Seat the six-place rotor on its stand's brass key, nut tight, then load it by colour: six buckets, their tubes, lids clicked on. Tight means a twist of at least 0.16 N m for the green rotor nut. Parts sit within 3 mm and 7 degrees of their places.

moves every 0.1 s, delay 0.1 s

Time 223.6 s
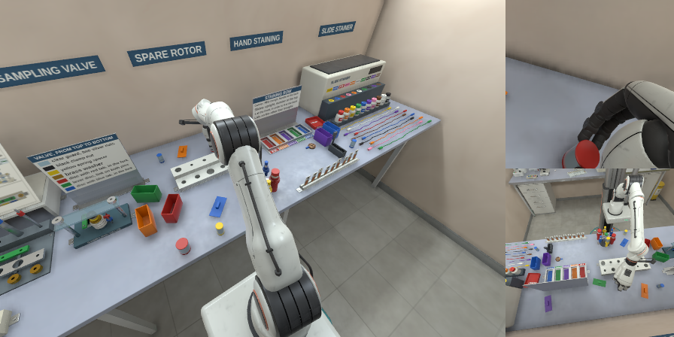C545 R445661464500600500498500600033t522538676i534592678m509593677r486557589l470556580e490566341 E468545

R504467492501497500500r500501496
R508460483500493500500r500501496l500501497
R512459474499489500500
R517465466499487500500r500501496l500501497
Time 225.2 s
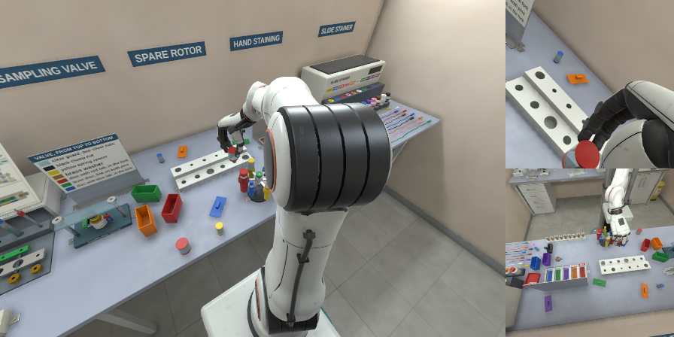C545 R480626404500600503426498567033t522538676i534592678m508592677r486560579l469559572e516532287 E468545

R525490459498484500500
R520494468498488499500
R513498479497492499500
R506501489
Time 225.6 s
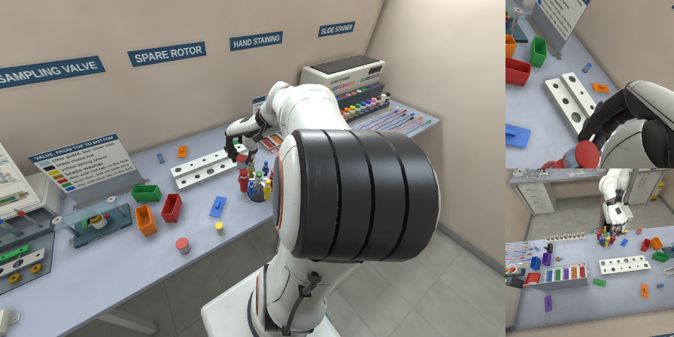C545 R490622388500600503414499550033t522538676i534592678m508592677r486560579l469559572e517531276 E468545

R503501497498498500500
hold
hold
hold
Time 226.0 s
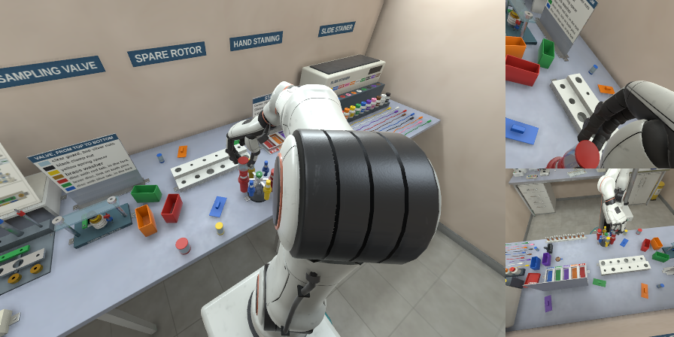C545 R491623386500600501412499548033t522538676i534592678m508592677r486560579l469559572e517531275 E468545

hold
hold
R500500499
hold
hold
R500500500
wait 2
R500503500499500500500
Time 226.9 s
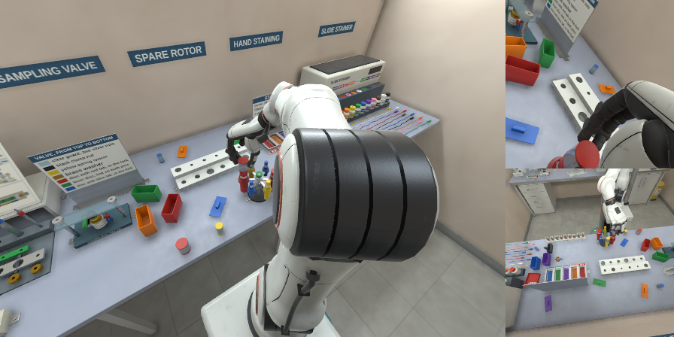C545 R491623386500600500412500548033t522538676i534592678m508592677r486560579l469559572e517531276 E468545

R500508501498500500500
R500513502
R500516501
R500518499500500501500
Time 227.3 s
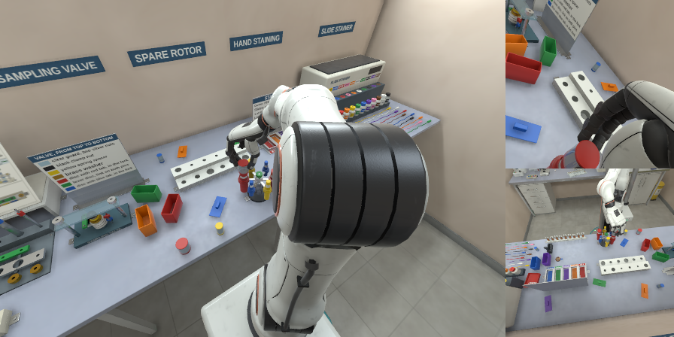C545 R491627387500600498412501548033t522538676i534592678m508592677r486560579l469559572e518531278 E468545

R500517499
R500513500
R500509500
R500507499
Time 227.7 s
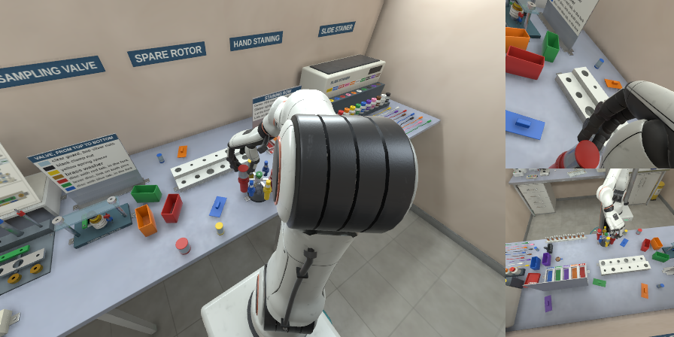C545 R491634387499600498412500548033t522538676i534592678m508592677r486560579l469559572e518531281 E468545

R501507499
hold
hold
R500500499
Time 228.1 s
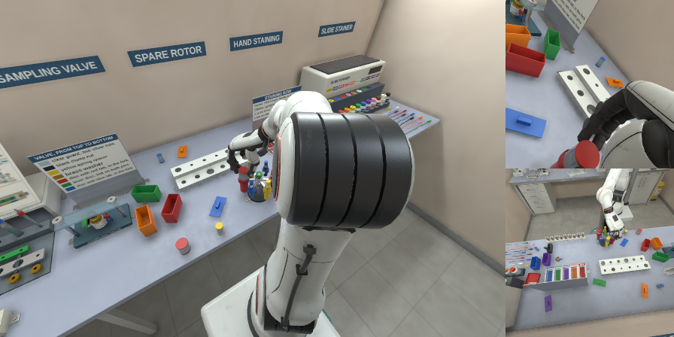C545 R491636387499600498412500548033t522538676i534592678m508592677r486560579l469559572e518531282 E468545

hold
Rt501521495i498489497m500490497r500501500
R500504500t502533490i497483495m500485495
R500508500t503535489i497482494m500484494
R501512500t503536488i497480494m500483493
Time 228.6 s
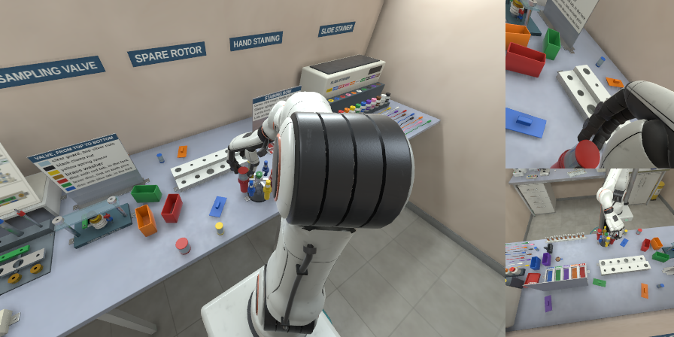C545 R490637387499600499412500548032t522538676i534592678m508592677r486561580l469559572e518531283 E468545

R501515499
Ri497481494m499483493
hold
R501510499499500499500
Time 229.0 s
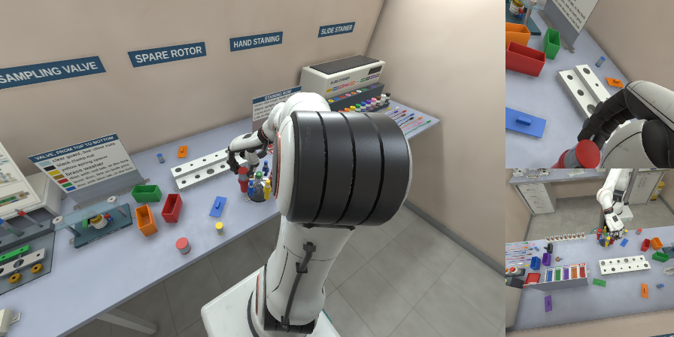C544 R490638387498600499412499548031t522539676i534591678m508591677r486561580l469559572e518531284 E468545

R501506499
R501499499
R501493499
R501490500
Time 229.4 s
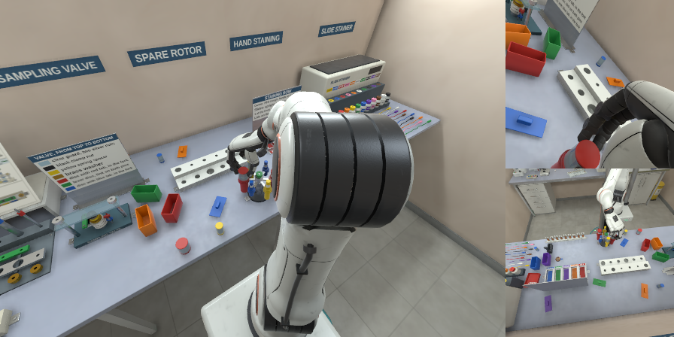C545 R491637387499600498412500548032t521538676i534591678m508591677r486561580l469559572e518531283 E468545

R501490500
hold
hold
hold
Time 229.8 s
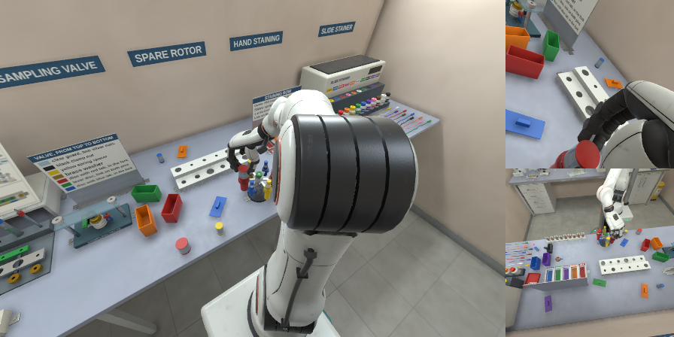C545 R491634387499600498412500548032t521538676i534591678m508591677r486561580l469559572e518531281 E468545

hold
R500501499
R500504500501500500500
R500506500501500501500
R501505499
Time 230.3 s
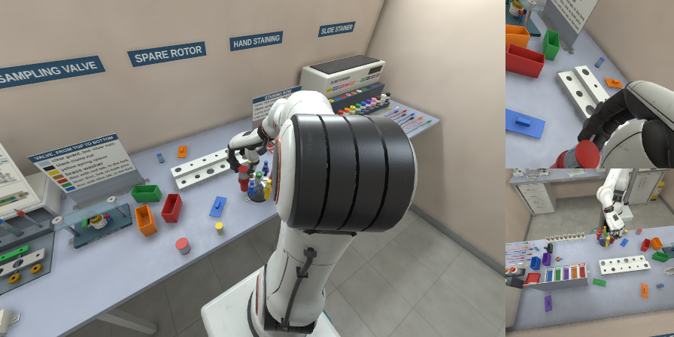C545 R491636387499600499412500548032t521538676i534591678m508591677r486561580l469559572e518531282 E468545

R501502500
hold
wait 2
Rt502519495i499491497m500491497
Rt501500500i500499500m500499500
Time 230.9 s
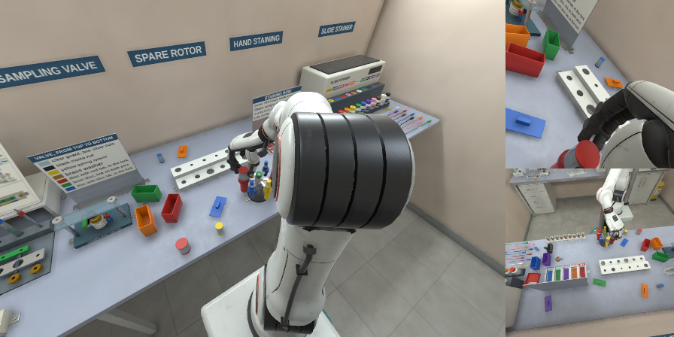C545 R491637387498600499412499548032t521538676i534591678m508591677r486561580l469559572e518531282 E468545

R500498499t500499500i500501500m500501500
Rt500499500i500502500m500502500
R500493499t499499500i500502500m500502500
R499487499t500498500i500502500m500502500
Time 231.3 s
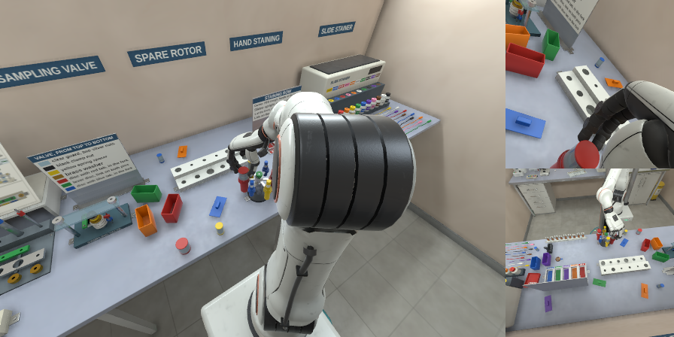C545 R491636387498600499412499548037t522535677i534594678m508594677r486561580l469559572e518531282 E468545

R495477497500498500500t500493500i500508500m500508500r500497504l501498504
R489473493500496500500t500495500m501508500r500496505l500498504
R477485485500492500500t500497500r500498508l501497508
R465502478500487500500r500499505l500499505
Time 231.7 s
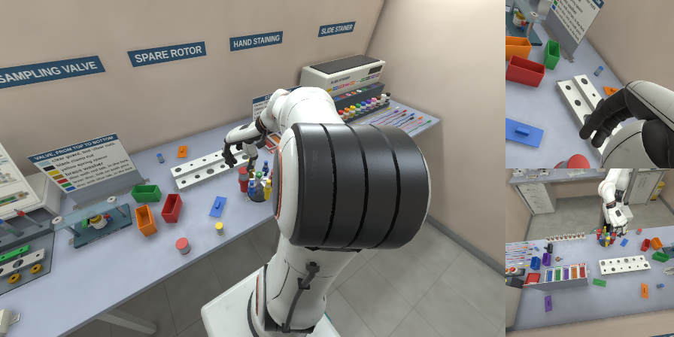C545 R487627385498600500410499544050t521530677i534601678m508601677r486558584l469557576e517531278 E468545

R458511474500484500500l501500504
R459512474500484500500t500501500r500500503l501500502
R463514472500484500500r500500503l501500502
R468515470500483501500r500500503l500500502
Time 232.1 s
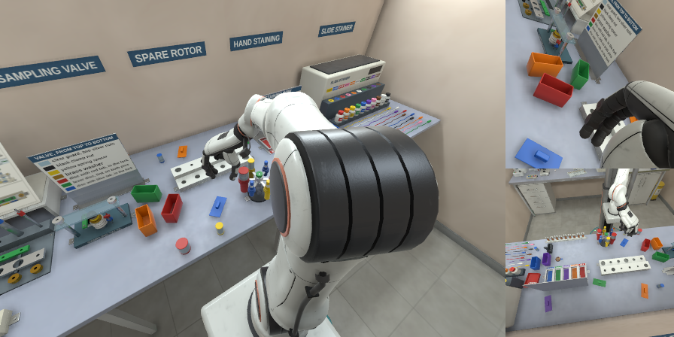C545 R470631374500600500403500523050t521530677i534602678m509602677r486557590l470556581e518531276 E468545

R477515468500482501500r500500503l500500502
R487515467499483501500r500500503
R497515466499483501500l501499501
R505515466499482501500l501499501
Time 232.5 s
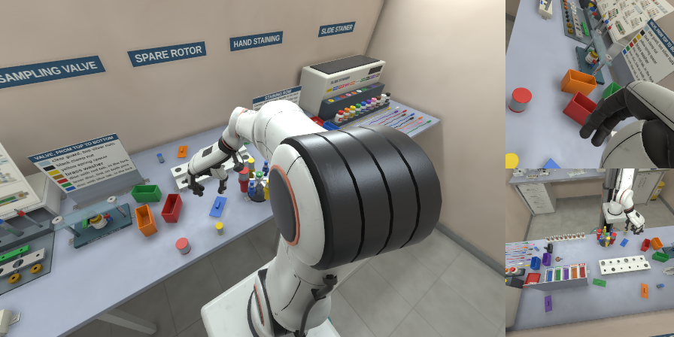C545 R461638360500600500400500496050t522531677i534602678m509602677r486557593l469556584e518531276 E468545

R512514466499482501500
R516516466499483500500
R514522471499487500500
R511528478499490500500
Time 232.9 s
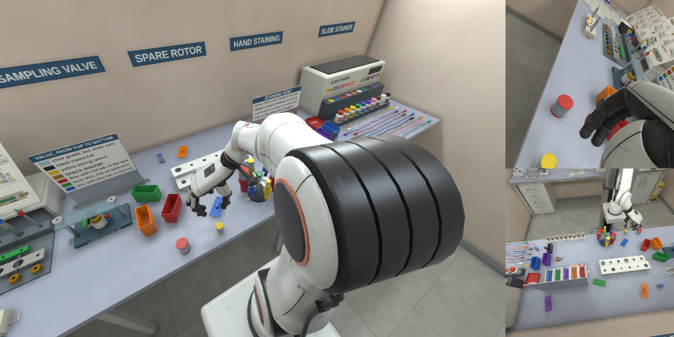C545 R466644346500600501404500471050t522531677i534602678m509602677r486557594l470555585e519531272 E468545

R507524489499494499500
R503517496
R501508499499499500500
hold
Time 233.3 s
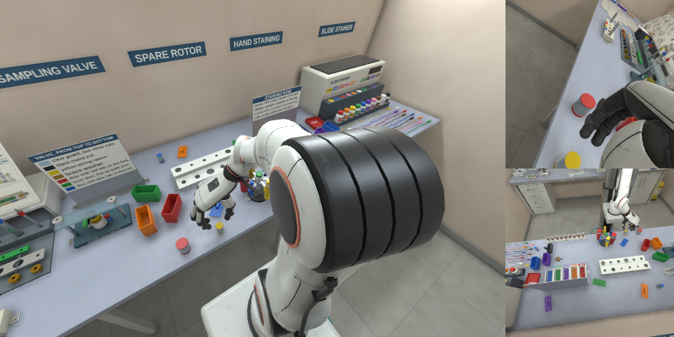C545 R468654341500600500407501464050t522531677i534602678m509602677r486557594l470555585e518531275 E468545

hold
hold
R501504499t500503500i500498500m500498500
R502509499i499499500m500499500
R503515499t500508499i499496500m500497500r500500497l500501498
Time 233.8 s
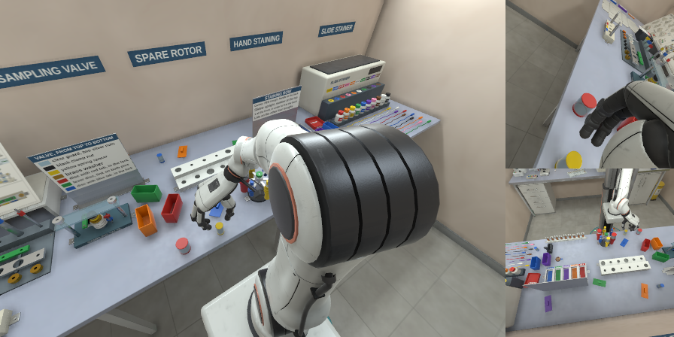C545 R469654341500600500407500464049t522531677i534602678m509602677r486557594l470555585e517531276 E468545

R503518499500501500500t499500500i499500500m500501500r499500500l500501500
R502516499t500506499i500497500m500497500r500500499l500500499
R501510500500500500500t500498500i501500500m500499500r500500501l500499501
R501505500t500504500i500498500m500498500
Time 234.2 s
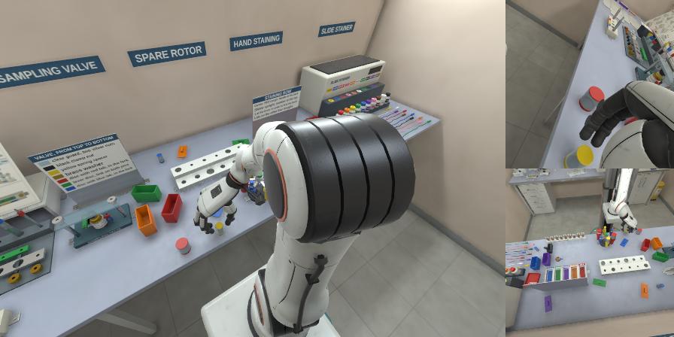C545 R469661341500600500407500464043t521536676i533599678m509600677r486557593l470556584e516531281 E468545

Rt500497500i500501500r500500501
Ri500501500
Rt500497500i500501500
hold
